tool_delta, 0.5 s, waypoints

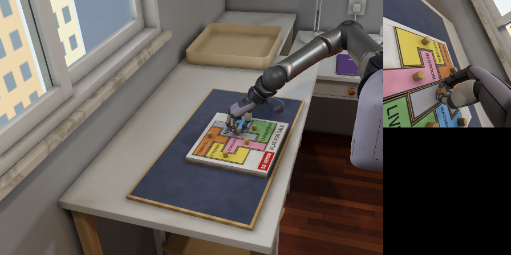R 93 737 1112, -7 99 9, -99 -6 -12, 8, tips 13 29 104, 20 48 105, 6 49 106, -8 32 52. Base. Camera 786, -4 54 84, 100 7 0

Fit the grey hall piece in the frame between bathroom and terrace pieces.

R498501491500501500508t500495500i500505500m500505500r499500500
